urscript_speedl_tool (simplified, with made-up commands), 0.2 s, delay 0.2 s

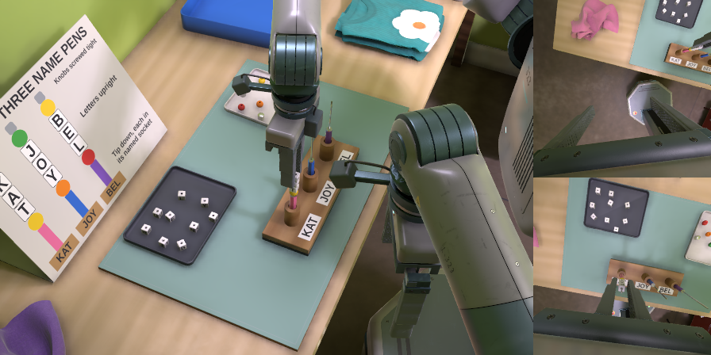R 43 932 783, 0 100 0, 36 0 93, 24. L 165 766 466, 0 100 0, 3 0 100, 128. Base. Camera 1098, 0 77 64, 100 0 0

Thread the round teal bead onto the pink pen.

right: speedl(in_tool([0.109, 0.130, -0.097, 0.00, 0.01, 0.02]), a=5)
right: rq_move(208)
left: speedl(in_tool([0.000, 0.000, 0.000, 0.00, 0.00, 0.00]), a=5)
left: rq_move(0)
set_base([0.000, 0.000, 0.00])
